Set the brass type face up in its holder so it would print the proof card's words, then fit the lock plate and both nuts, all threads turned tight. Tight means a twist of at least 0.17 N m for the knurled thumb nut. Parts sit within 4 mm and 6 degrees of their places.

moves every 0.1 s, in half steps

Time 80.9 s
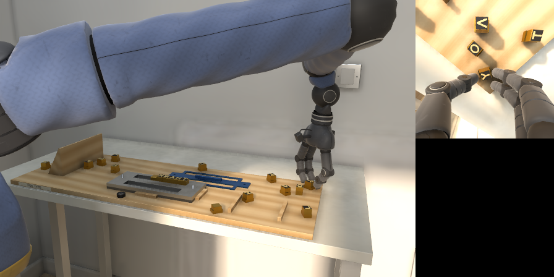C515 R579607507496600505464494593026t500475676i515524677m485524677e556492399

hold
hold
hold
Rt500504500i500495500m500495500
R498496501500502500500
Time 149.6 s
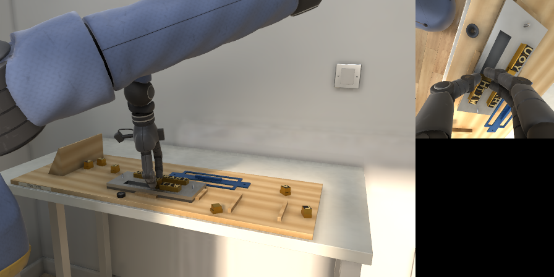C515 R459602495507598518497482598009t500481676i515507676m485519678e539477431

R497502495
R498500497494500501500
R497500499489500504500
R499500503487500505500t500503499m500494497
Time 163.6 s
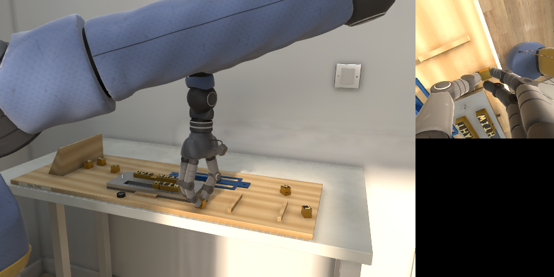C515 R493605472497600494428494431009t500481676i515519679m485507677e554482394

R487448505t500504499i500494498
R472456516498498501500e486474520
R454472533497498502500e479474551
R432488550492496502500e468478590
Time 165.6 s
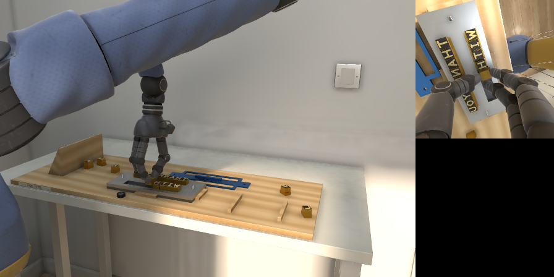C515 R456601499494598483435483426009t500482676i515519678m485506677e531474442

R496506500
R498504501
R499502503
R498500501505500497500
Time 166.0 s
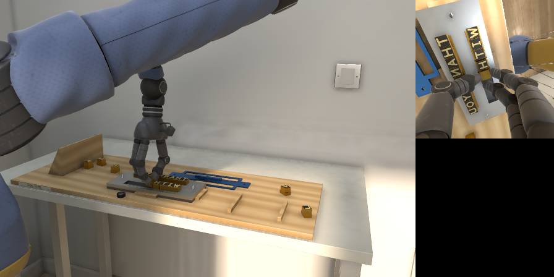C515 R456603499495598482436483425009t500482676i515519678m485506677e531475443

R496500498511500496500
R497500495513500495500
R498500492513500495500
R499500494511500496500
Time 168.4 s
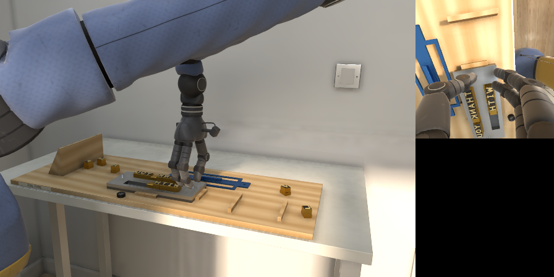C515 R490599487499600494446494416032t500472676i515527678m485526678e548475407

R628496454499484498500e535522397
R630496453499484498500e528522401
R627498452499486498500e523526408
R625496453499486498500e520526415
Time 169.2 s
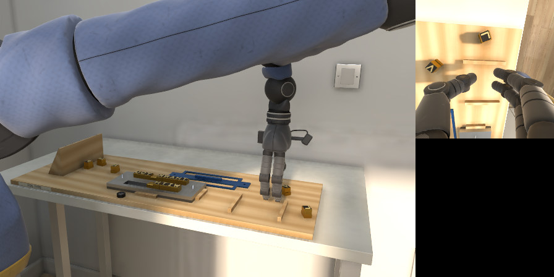C515 R546599467499600494466494406032t500472676i515527678m485526678e558485368

R586496469499490498500
R563496478498492497500
R536502486
R516506496501498497500
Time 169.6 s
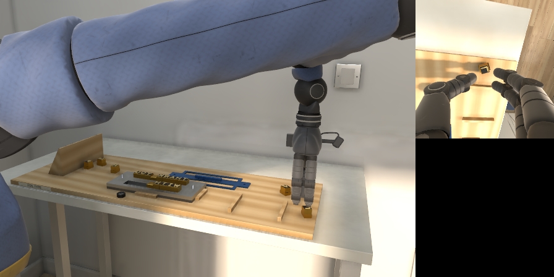C515 R561600462499600493471493404032t500472676i515527678m485526678e559488362

R503504498
hold
R497496499499500498500
hold
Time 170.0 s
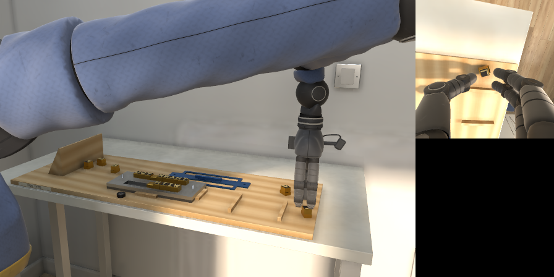C515 R562601462500600494472494404032t500472676i515527678m485526678e559488362

Rt500502500i500497500m500498500
R496506500500502500500
R495516499i500498500m500499500
R495522499500502500500t500502500i500498500m500498500
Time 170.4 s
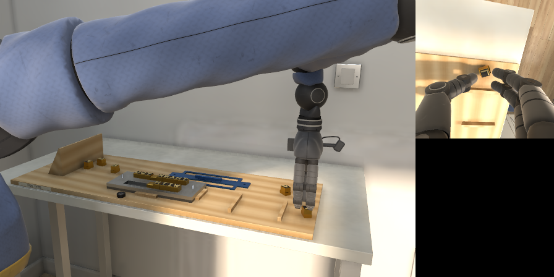C515 R561603462500600493471494405029t500474676i515525678m485525678e559489363

R496520498t500501500i500499500m500500501
R497516499i500501500m500500501
R497510499i500501500m500501500
hold
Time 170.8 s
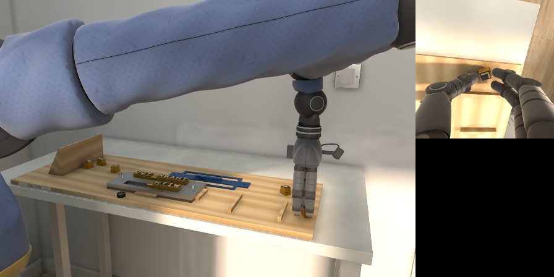C515 R561607462500600493470493405027t500475676i515525678m485525679e559491363

R497498499
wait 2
Rt500504501i500495500m500495500
R497496499502502499500
Rt500505500i500495500m500495500e499496503
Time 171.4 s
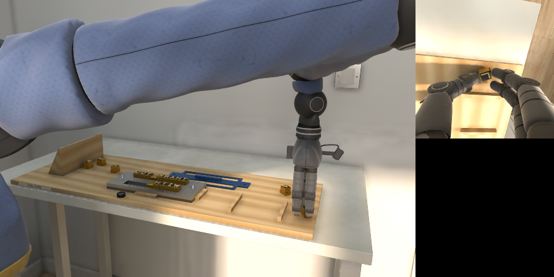C515 R561607462500600494470494405022t500477677i515521678m485522678e559491363

Rt500506500i500495500m500495500
Rt500506500i500494500m500495500
Rt500501500i500499500m500495500
Rt500499499i500500499m500495500
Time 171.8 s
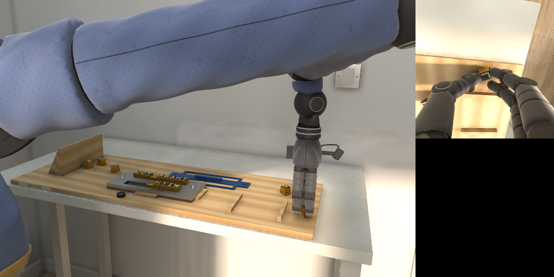C515 R561607462500600494470494405014t500481678i515520679m485516678e559490363

Rm500495500
Rm500495500
Rm500495500
Rt500501500m500499500
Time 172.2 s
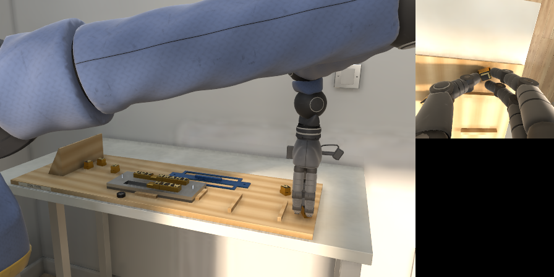C515 R561607462500600494470494405013t500480677i515520678m485510678e559490363

Rt500504499i500496499m500498499
Rt500505498m500498498
Rt500505498i500495498
Rm500498499
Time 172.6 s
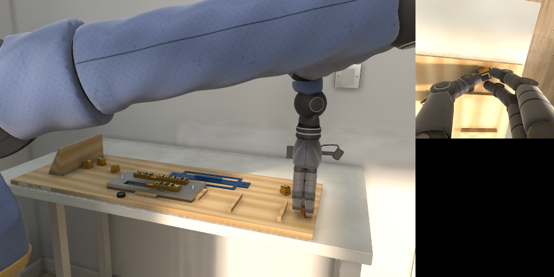C515 R561607462500600494470494405010t500481676i515520678m485508677e559490363

hold
R497496499499498498500i500495499
hold
R497486499500500500500
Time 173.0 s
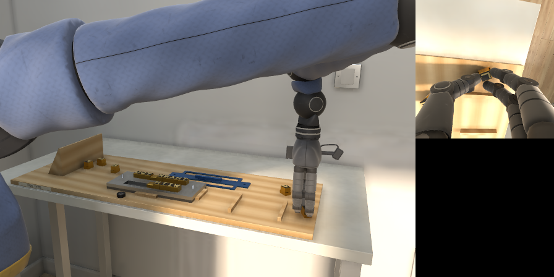C515 R561607462501600493470494405009t500482676i515520678m485507676e559490363

R495474499
R483458503500502500500
R467450510
R442458519497506499500e492470530
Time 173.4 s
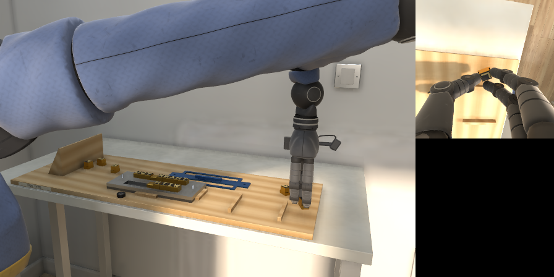C515 R558600463501600494469494405009t500482676i515520678m485507676e559488363

R422474529496510500500
R399486537496512500500
R383494542496512500500e491478572
R374496542496514500500e487474581
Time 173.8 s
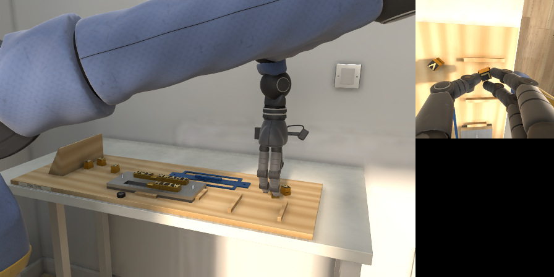C515 R538597470501600491462492408009t500482676i515520678m485507676e557481375

R371496544497514502500e484478588
R369496545497514502500e481482592
R369498545497514502500e475484597
R370498547497514502500e472486597
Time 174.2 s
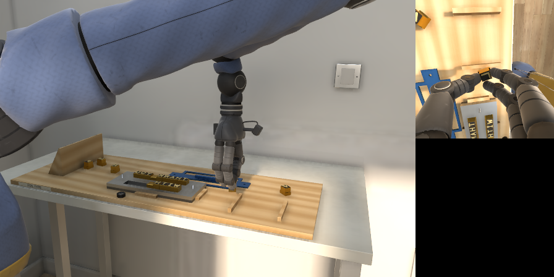C515 R511597480500599488452489413009t500482676i515520678m485507676e552475396

R370498547497516502500e469490599
R370496547497516502500e464492602
R369496545498514504500e460496599
R369496545498514504500e457500598
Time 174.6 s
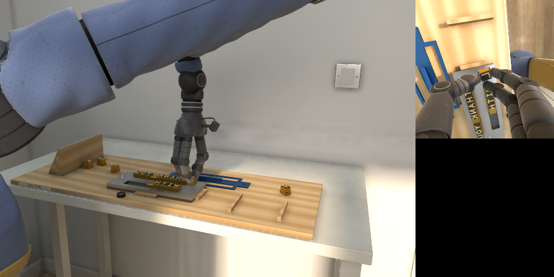C515 R483597489498599485443487419009t500482676i515520678m485507676e543472419

R372498546498514504500e453504599
R382498543498514504500e454506589
R398498535497512502500e458508575
R421502527498508504500e468512557
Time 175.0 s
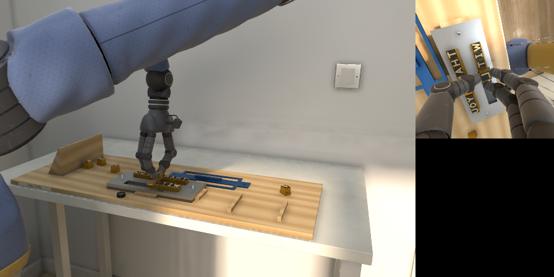C515 R461597497496598483436484424009t500482676i515520678m485507676e532471439

R444508518499506503500
R469512511
R487514505t500503500i500494498
R496508500
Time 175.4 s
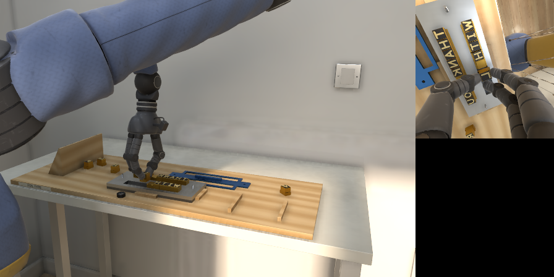C515 R451600501495598482434483427009t500482676i515519678m485507676e529474445

hold
hold
R496502500500502500500
R496508500500504500500t500504498i500494498
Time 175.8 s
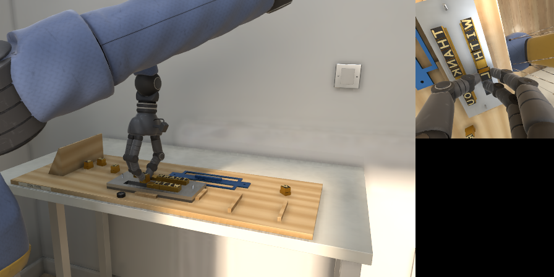C515 R451600501494598482434483427009t500481677i515519678m485507676e529474445

R497510499
R499506498
R498502501
R499500503502500499500
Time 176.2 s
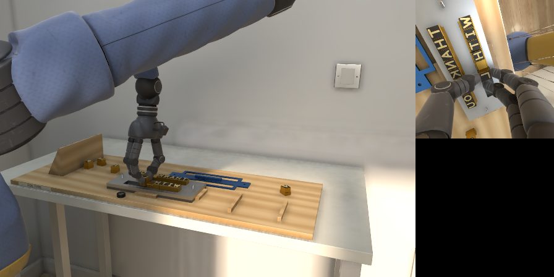C515 R451602501494598482433483428009t500482676i515519678m485507676e529476446

R498500501508500498500
R496500498511500496500
R497500495513500495500
R499502494513500495500
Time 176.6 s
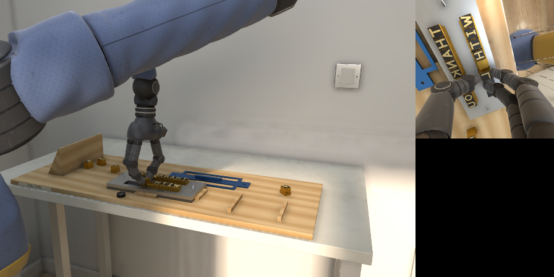C515 R451603501496599489432489427009t500482676i515519678m485507676e530476444

R499502494511500496500
R497500495508500498500
hold
hold
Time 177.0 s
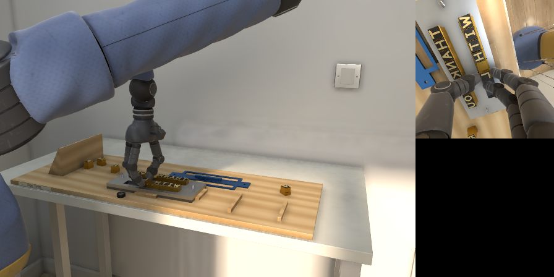C515 R451604500498600495432495427009t500482676i515519678m485507676e532476442

R497498499t500503499i500495498
Rt500501500i500498500
R499498498t500499500i500501500m500501500
R499496498t500497500i500502500m500503500
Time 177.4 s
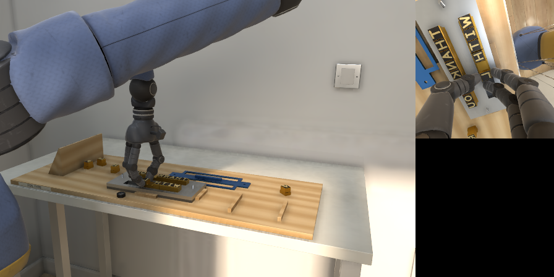C515 R451604500498600495432495427010t500481676i515521679m485507676e532476442

R497488499t500496500i500503499m500504500
R496476500t500495500i500504500m500505500e496484493
R494454501t500493500i500507500m500516501
R488432507i500504500
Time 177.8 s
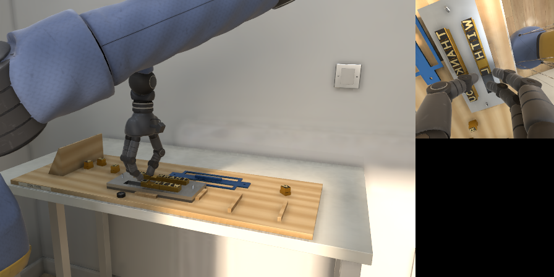C515 R451597501498600495432495427025t500474676i515526678m485518677e531472441

R475416521500502500500m500512501
R458414536e461448516
R438426556497504499500m500503501
R420442574497506499500
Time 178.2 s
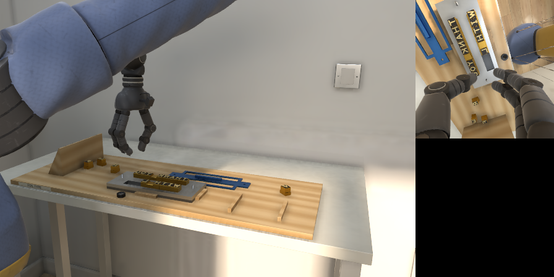C515 R443582508498600495431495428031t500472676i515527678m485526678e523462444

R408466585500506500500
R404484590500506500500e415496585
R402494591500508500500e409502587
R399496593503508501500e407508583
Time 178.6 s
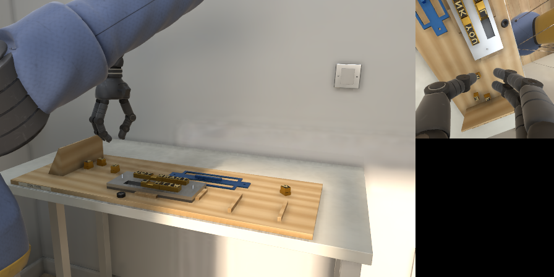C515 R421578530498600493427494432032t500472676i515527678m485527678e504460462

R399498593503506501500e405514580
R401498592503506501500e400516576
R401498594503508501500e397518570
R401500594503508501500e391520567
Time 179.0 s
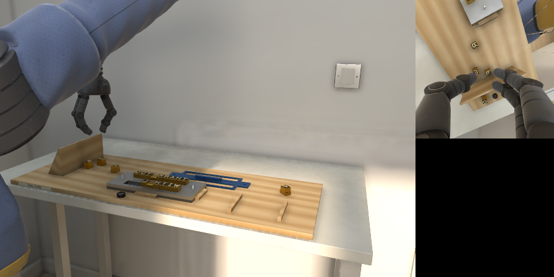C515 R400577550497600493423493436032t500472676i515527678m485527678e482462479

R401506593502506499500e386524563
R402512591503506501500e381522557
R408526585503506501500e376514546
R421540575504506500500e388526541
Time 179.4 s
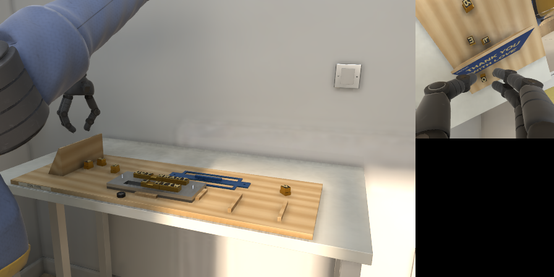C515 R382581567496600493421493439032t500472676i515527678m485527678e455465491

R439558558504504500500e419548540
R458570543503504501500
R477568525e477566529
R492556509e498554520
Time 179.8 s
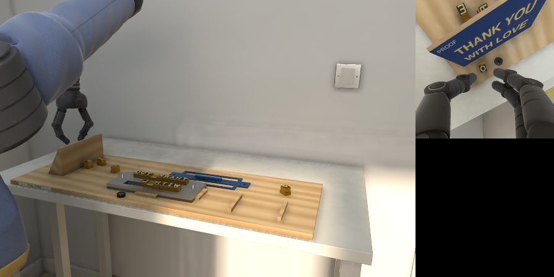C515 R371596577496600493419493441032t500472676i515527678m485527678e441476498

R499536503e507538512
R502520499e504522507
R501510497
hold
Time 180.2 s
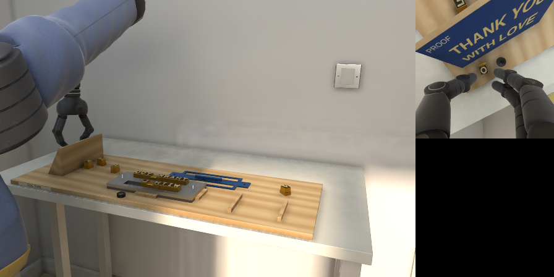C515 R371600577496600494419493441032t500472676i515527678m485527678e442481500

hold
hold
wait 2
R502498496
hold
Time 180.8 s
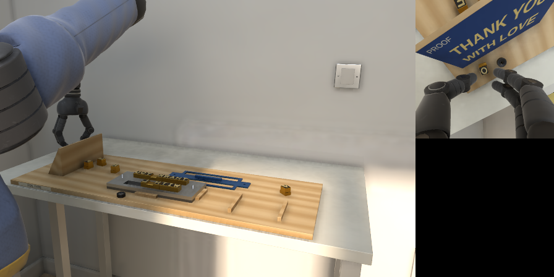C515 R372600577496600494419493441032t500472676i515527678m485527678e442481500

hold
hold
R499510498502498499500t500501500i500498500m500498500
R499522498502494499500t500504499i500496499m500496499
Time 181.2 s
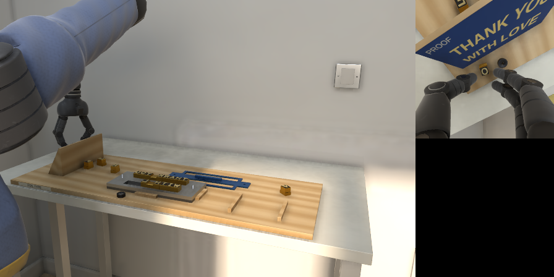C515 R372602577497600495420494440031t500473676i515526678m485526678e443481500

R501528497t500501500i500498500m500499500
R499524498t500503499i500497499m500497499
R499518498t500500501i500501500m500501500
R499510498i500501500
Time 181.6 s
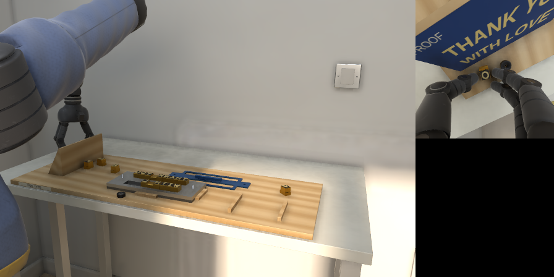C515 R372607577497600495421494439027t500475676i515524678m485524678e443484501

Rt500499501m500501501
hold
hold
R499498498t500505500i500496500m500494500
R499498498500502500500
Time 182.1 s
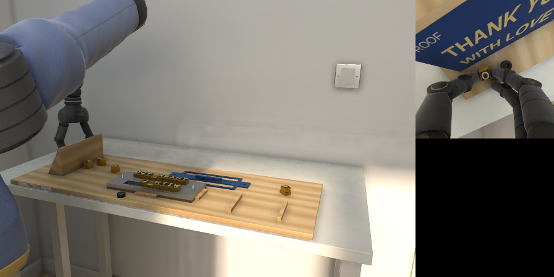C515 R372608577497600495421494439023t500477677i515523678m485522678e443485501

Rt500505500i500496501m500494500
Rt500505500i500496500m500494500
Rt500505500i500495500m500494500
Rt500505500i500494500m500494500
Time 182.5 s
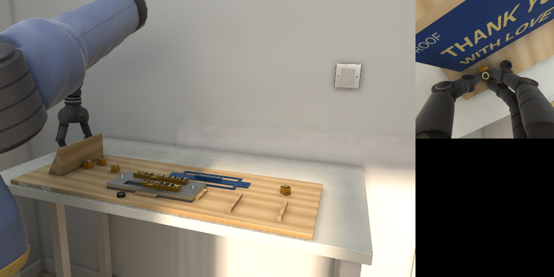C515 R372608577497600495420494440012t500482677i515519678m485515679e443485501

Rt500500499i500499500m500494500
Rt500500499i500500499m500494499
Rt500502499i500497499m500497499
Rt500505499i500495499
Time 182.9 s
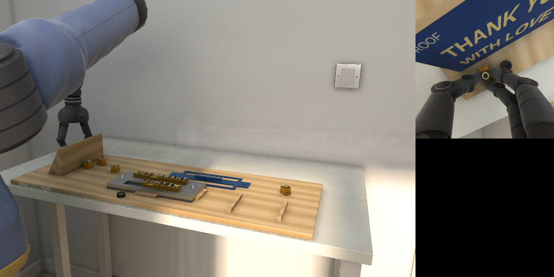C515 R372608577497600495420494440009t500482677i515519678m485509678e443485501

Rt500508498i500493498m500497498
Ri500493498
Rm500498499
R499498498500498500500t500505498
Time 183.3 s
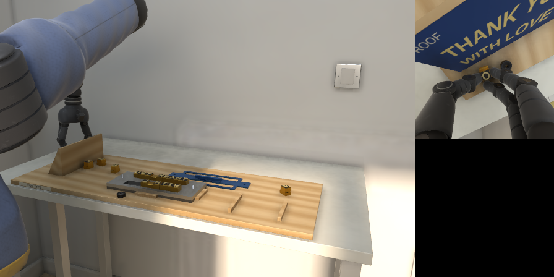C515 R372608577497600495420494440006t500484676i515519679m485507676e443485501

hold
hold
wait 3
R499496498
R499488498
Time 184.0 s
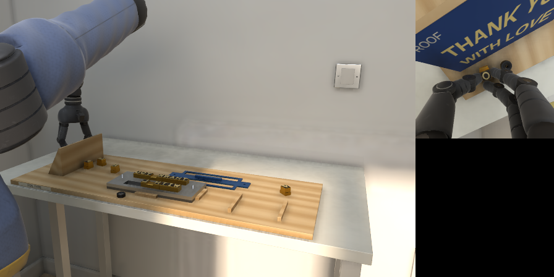C515 R372607577497600494421494439006t500484676i515519679m485507676e443485501

R499474498
R501450495500502500500
R506426490500508500500
R520410475500522500500e534452478
